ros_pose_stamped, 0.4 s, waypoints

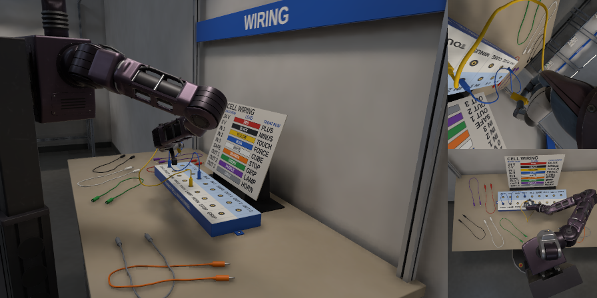R 423 -71 183, 97 14 -20, -19 93 -30, 2, tips 15 28 90, 15 47 91, 6 38 53, -8 36 47, -18 35 43. Base. Camera -324 -991 481, 71 66 -25, 68 -73 3
pose: {position: {x: 0.4232, y: -0.0714, z: 0.1833}, orientation: {x: -0.174, y: 0.753, z: -0.056, w: 0.632}}
gripper: {position: 0.0019}
thumb: {thumb_x: 0.0149, thumb_y: 0.0279, thumb_z: 0.0901}
index: {index_x: 0.0155, index_y: 0.0470, index_z: 0.0915}
middle: {middle_x: 0.0057, middle_y: 0.0379, middle_z: 0.0530}
ring: {ring_x: -0.0085, ring_y: 0.0360, ring_z: 0.0467}
little: {little_x: -0.0182, little_y: 0.0347, little_z: 0.0430}
base: {forward: 0.0000, left: 0.0000, turn_left: 0.000}

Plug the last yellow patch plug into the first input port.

pose: {position: {x: 0.5006, y: -0.0403, z: 0.1441}, orientation: {x: 0.043, y: 0.814, z: -0.101, w: 0.570}}
gripper: {position: 0.0000}
thumb: {thumb_x: 0.0178, thumb_y: 0.0449, thumb_z: 0.0805}
index: {index_x: 0.0193, index_y: 0.0314, index_z: 0.0809}
middle: {middle_x: 0.0057, middle_y: 0.0373, middle_z: 0.0529}
ring: {ring_x: -0.0089, ring_y: 0.0355, ring_z: 0.0470}
little: {little_x: -0.0179, little_y: 0.0347, little_z: 0.0430}
base: {forward: -0.0001, left: 0.0001, turn_left: 0.000}
